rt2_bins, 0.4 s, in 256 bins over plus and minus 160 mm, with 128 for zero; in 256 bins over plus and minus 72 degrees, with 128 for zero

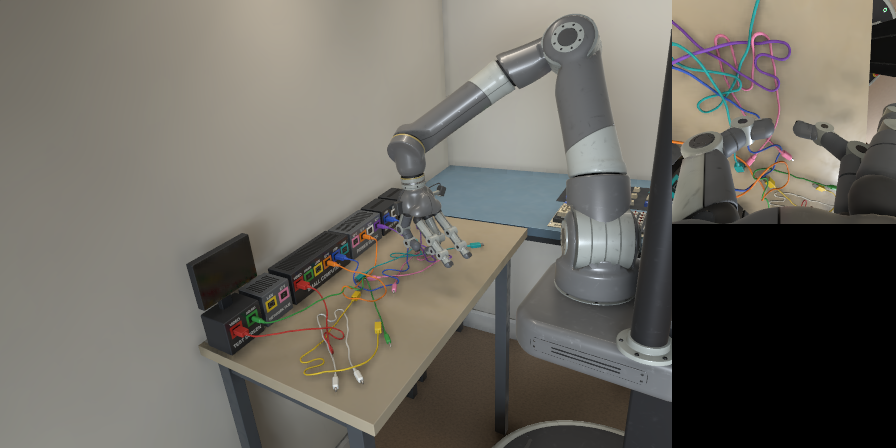R 470 -22 59, -10 3 -99, -95 29 10, 22, tips 0 -24 158, 30 125 157, 0 22 160, -30 124 157. Base. Camera -143 940 653, 63 -67 -40, -76 -64 -13

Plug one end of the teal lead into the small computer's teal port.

0 189 145 120 127 127 142 221 128 129 128 128 128 128 128 128 128 128 128 128 128 128 128
